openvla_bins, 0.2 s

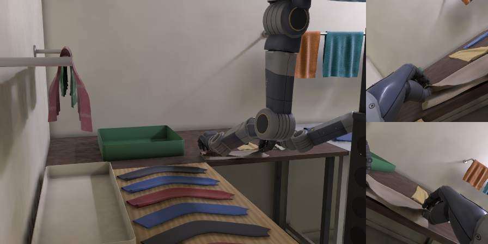R 336 111 1718, -35 63 70, -20 -78 60, 2, tips 15 38 124, 21 55 125, 4 56 125, -13 55 121, -28 58 110. L 117 117 1678, -8 62 78, 20 78 -60, 1, tips 14 -39 124, 22 -55 126, 4 -56 125, -13 -56 122, -28 -58 110. Base. Camera 468, 0 -98 -19

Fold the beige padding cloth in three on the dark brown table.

128 127 127 128 128 128 48 128 127 128 128 130 128 128 128 128 128 131 128 128 128 128 128 127 126 128 128 128 51 128 129 128 127 126 127 129 125 128 128 127 128 128 126 128 128 128 128
